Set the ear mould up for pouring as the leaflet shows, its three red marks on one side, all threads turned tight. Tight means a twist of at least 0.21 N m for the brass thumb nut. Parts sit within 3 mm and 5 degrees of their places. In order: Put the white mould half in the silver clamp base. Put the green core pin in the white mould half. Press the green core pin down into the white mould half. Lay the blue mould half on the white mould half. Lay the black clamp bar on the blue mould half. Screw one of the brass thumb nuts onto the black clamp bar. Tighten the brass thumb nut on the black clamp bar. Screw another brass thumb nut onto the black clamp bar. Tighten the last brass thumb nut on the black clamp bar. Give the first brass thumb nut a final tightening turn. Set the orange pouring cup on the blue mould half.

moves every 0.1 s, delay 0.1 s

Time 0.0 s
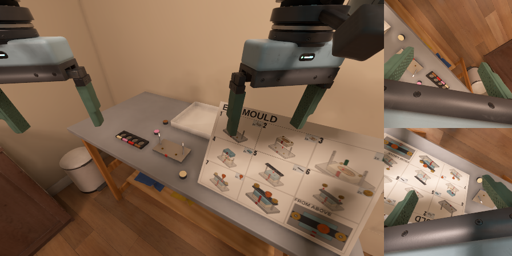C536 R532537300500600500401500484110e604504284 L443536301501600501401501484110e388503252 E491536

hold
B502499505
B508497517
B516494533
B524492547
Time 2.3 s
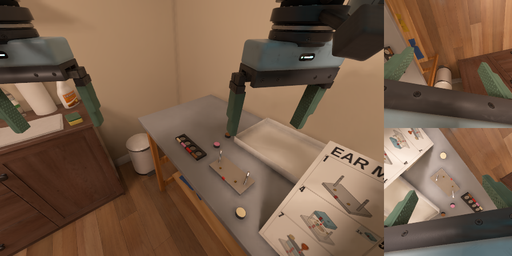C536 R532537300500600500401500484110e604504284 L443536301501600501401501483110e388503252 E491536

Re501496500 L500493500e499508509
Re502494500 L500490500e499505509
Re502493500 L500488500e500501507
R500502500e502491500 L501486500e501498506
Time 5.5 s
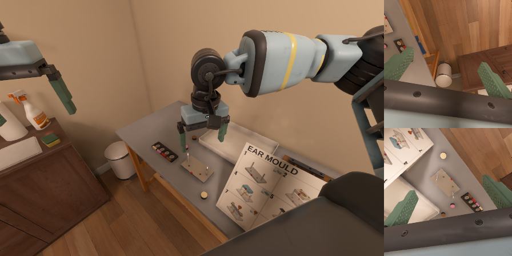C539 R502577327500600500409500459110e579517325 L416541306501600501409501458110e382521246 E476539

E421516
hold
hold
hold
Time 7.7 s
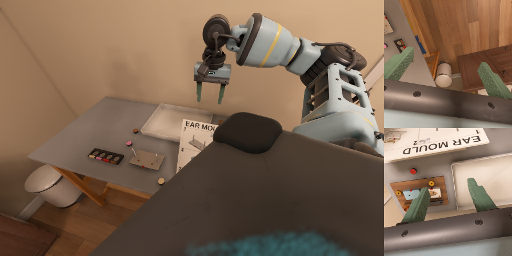C544 R519575365499600499403499526064e590539342 L392540268500600501433501426110e384520199 E453544

R549502540500532499500
R548506539501532499500
R546515537501531500500
R543526535501531500500e509512491
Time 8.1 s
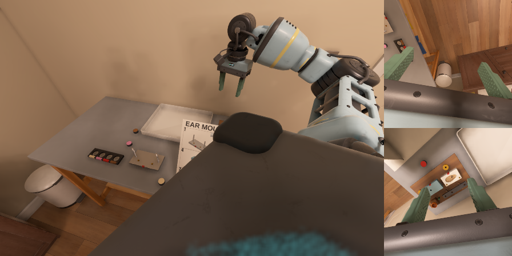C544 R540577382500600499427500568064e598545337 L392540268500600501433501426110e384520199 E453544

R535538530501530499500e507512493
R527548523501529499500e505511494
R518554516501528500500e503508495
R512559511501528500500e502505498
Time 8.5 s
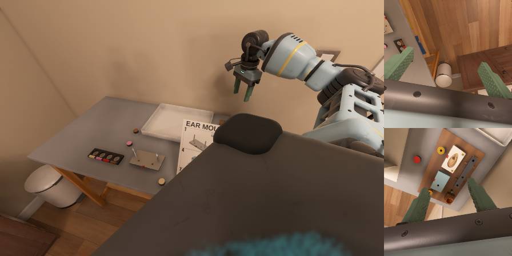C544 R555589393500600499459501591064e602549334 L392539267500600501433501426110e384519199 E453544

R506562506501526500500e499500501
R502563502500524500500
R498561501501523500500
R499559500501521500500
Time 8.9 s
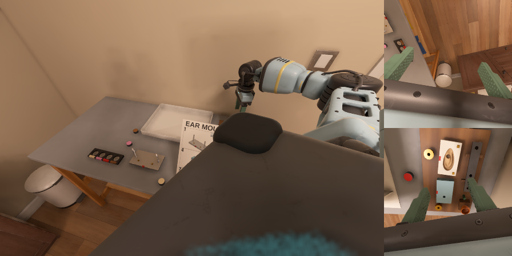C544 R560619397500600499504501600064e601550334 L392539267500600501433501426110e384519199 E453544

R499547500501519501500
R499533500501516501500
R498517500500509500500
R499505500500503500500
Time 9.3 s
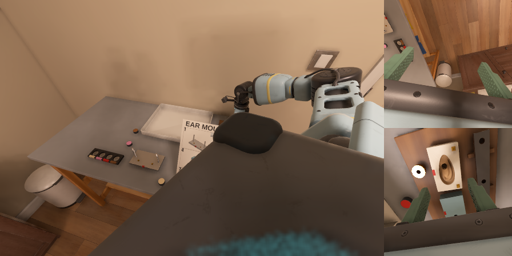C544 R560639397500600500532500595064e595549339 L392540267500600501433501426110e384519199 E453544

hold
hold
R501507500
R502516499
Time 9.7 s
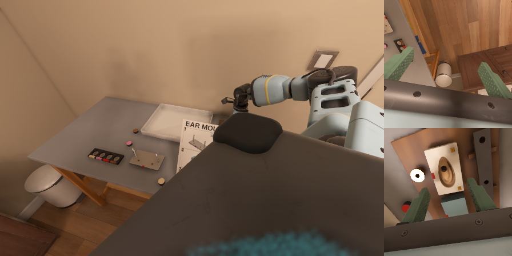C544 R559641398500600500535500594064e595549340 L392540267500600501433501426110e384519199 E453544

R502522499
R501524500e489505507
R500521500e491507505
R500515499
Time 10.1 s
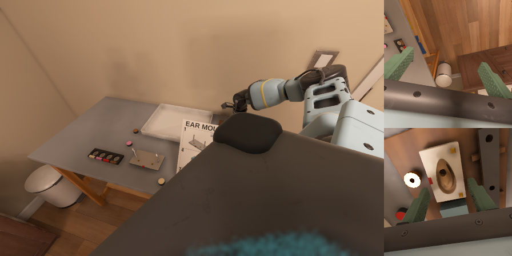C544 R560649397500600500535500594064e591550342 L392539267500600501433501426110e384519199 E453544

R500506500
R500502500
hold
R500500500
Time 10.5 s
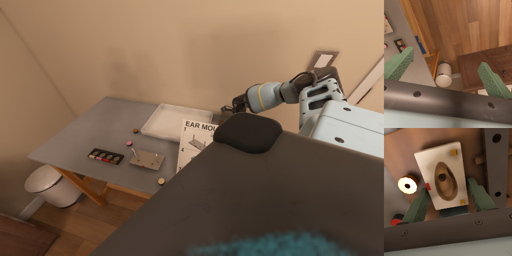C544 R560653397500600500535500594064e589551343 L392540267500600501433501426110e384519199 E453544

R500500500500500500460
R500500500500500500460
R500500500500500500460
R500500500500500500490
